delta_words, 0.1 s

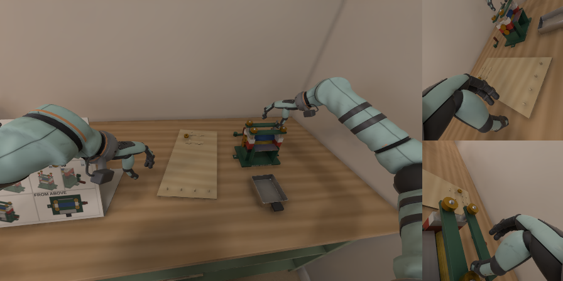R 264 294 503, -12 99 13, -68 -17 71, 54, tips 17 8 105, 20 75 106, 5 74 105. L -174 314 251, 0 100 0, -44 0 -90, 30, tips 12 -18 105, 20 -61 105, 5 -61 105. Base. Camera 476, 3 63 78, 100 -4 0

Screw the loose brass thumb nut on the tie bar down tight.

R right 22 down 2 away 1 tipaway 0 open 1t492499500i500500500m500500500 L right 1 away 1 tipaway 0 close 1t500499500i500500500m500500500 B500500500
